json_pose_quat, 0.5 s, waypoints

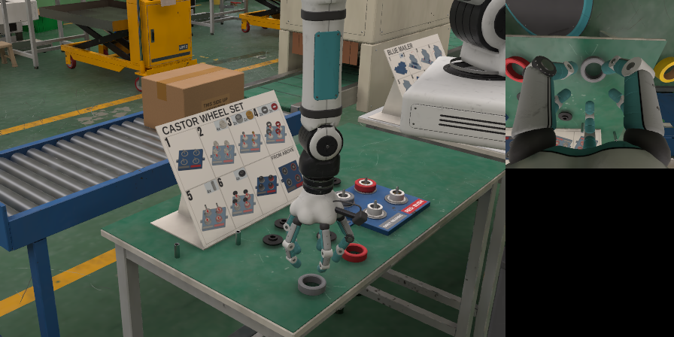R 307 216 75, 0 0 -100, 93 37 0, 69, tips 0 -43 147, 40 -13 146, 25 34 147, -25 35 147, -41 -13 146. Base. Camera -46 1240 722, 40 -83 -39, -90 -44 1
{"arm": {"position": [0.307, 0.216, 0.075], "rotation": [0.001, 0.560, 0.828, -0.002], "gripper": 0.069, "thumb": [0.000, -0.043, 0.147], "index": [0.040, -0.013, 0.146], "middle": [0.025, 0.034, 0.147], "ring": [-0.025, 0.035, 0.147], "little": [-0.041, -0.013, 0.146]}, "base": [0.000, 0.000, 0.000]}

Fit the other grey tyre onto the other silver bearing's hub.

{"arm": {"position": [0.305, 0.228, 0.058], "rotation": [-0.001, 0.560, 0.829, -0.001], "gripper": 0.070, "thumb": [0.000, -0.042, 0.147], "middle": [0.026, 0.035, 0.147]}}
